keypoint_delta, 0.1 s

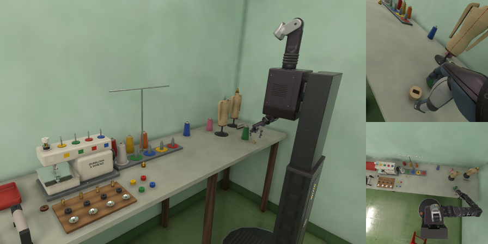R 551 568 1541, -10 98 -18, -92 -2 40, 35, tips 13 7 105, 13 72 105, 6 37 62, -8 33 55, -17 33 50. Base. Camera 625, 1 30 95, 100 -5 0

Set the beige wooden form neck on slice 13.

R498518496495501504506501497t500504500i500495500m500500500r500500500l500500500 B500500500
